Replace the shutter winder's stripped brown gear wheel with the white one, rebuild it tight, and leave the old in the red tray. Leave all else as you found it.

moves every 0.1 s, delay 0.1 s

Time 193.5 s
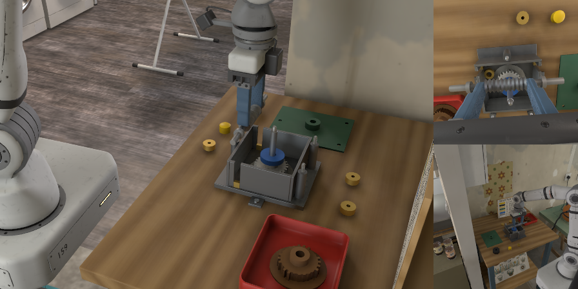C534 R514605428500600500537500593059e427518425

R465497458
R465505457500500500500
R465511457
R465516458
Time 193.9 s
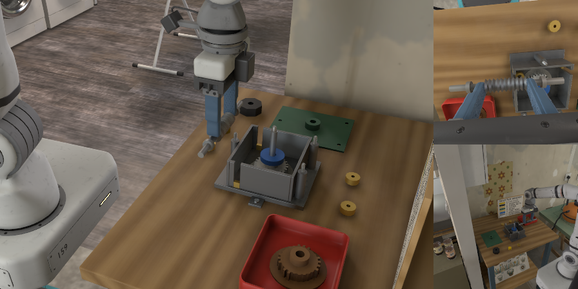C534 R501603411500600500537500593059e414516423

R467522461
R471530465
R477540471
R483546479
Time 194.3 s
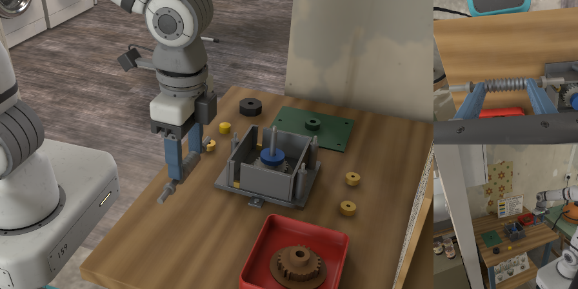C534 R487612395500600500537499593059e408516424

R489548487
R493542493
R497530497
R499517499
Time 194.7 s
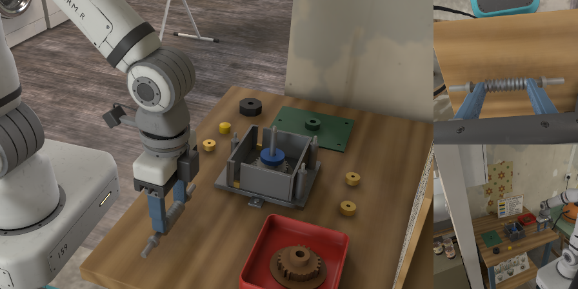C534 R482631389500600500537500593059e416516420

hold
R500501500
hold
hold
R500499500
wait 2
